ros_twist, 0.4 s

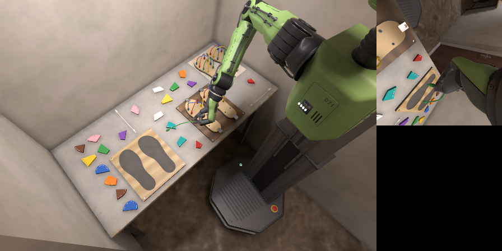R 261 -332 179, 75 -35 -56, 10 90 -42, 0, tips 14 40 125, 16 54 126, 6 44 67, -10 41 60. Base. Camera 586 113 1105, -27 -41 -87, -85 53 1

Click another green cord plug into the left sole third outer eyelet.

twist: {linear: {x: 0.000, y: 0.000, z: 0.000}, angular: {x: 0.00, y: 0.00, z: 0.00}}
gripper: {position: 0.000}
thumb: {thumb_x: 0.000, thumb_y: 0.000, thumb_z: 0.000}
index: {index_x: 0.000, index_y: 0.000, index_z: 0.000}
middle: {middle_x: 0.000, middle_y: 0.000, middle_z: 0.000}
ring: {ring_x: 0.000, ring_y: 0.000, ring_z: 0.000}
cmd_vel: {linear: {x: 0.000, y: 0.000}, angular: {z: 0.000}}
